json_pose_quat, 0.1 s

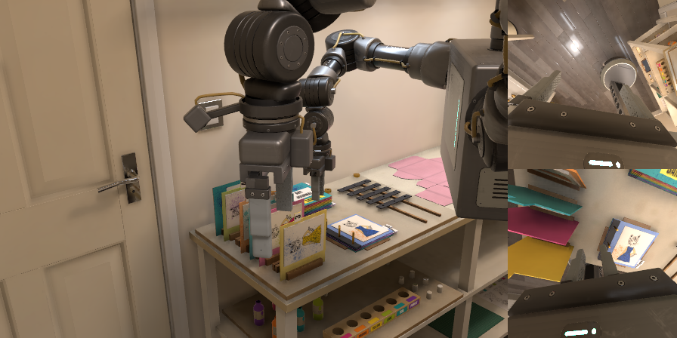R 434 -248 958, 0 0 -100, -18 -98 0, 28. L 383 501 1247, 0 0 -100, 0 -100 0, 110. Base. Camera 258 1029 1521, 25 -90 -35, -97 -25 -4
{"right": {"position": [0.434, -0.248, 0.958], "rotation": [0.000, 0.996, -0.089, 0.000], "gripper": 0.028}, "left": {"position": [0.383, 0.501, 1.247], "rotation": [0.000, -1.000, 0.000, 0.000], "gripper": 0.110}, "base": [0.000, 0.000, 0.000]}

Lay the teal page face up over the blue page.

{"right": {"position": [0.455, -0.236, 0.986], "rotation": [0.000, 1.000, 0.001, -0.001]}, "left": {"position": [0.384, 0.501, 1.247]}}
